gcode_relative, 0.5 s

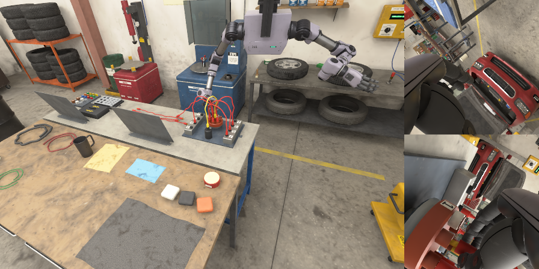R 237 -341 122, 96 16 -22, -18 98 -9, 12, tips 15 31 124, 21 58 125, 5 57 125, -12 43 55, -28 40 51. L 318 585 445, -25 95 -18, -93 -19 30, 96, tips 15 12 123, 26 -105 124, 5 -106 125, -16 -106 122, -40 -102 103. Base. Camera 1628 20 1019, -75 -25 -61, -26 96 -8

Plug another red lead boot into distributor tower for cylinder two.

T1 G91 G1 X0.0 Y-2.5 Z-7.6 A0.0 B0.0 C0.0 S0.3
T1 M100 (thumb) -0.1 2.0 -1.0
T1 M100 (index) 0.0 0.0 -0.9
T1 M100 (middle) 0.0 -1.0 0.0
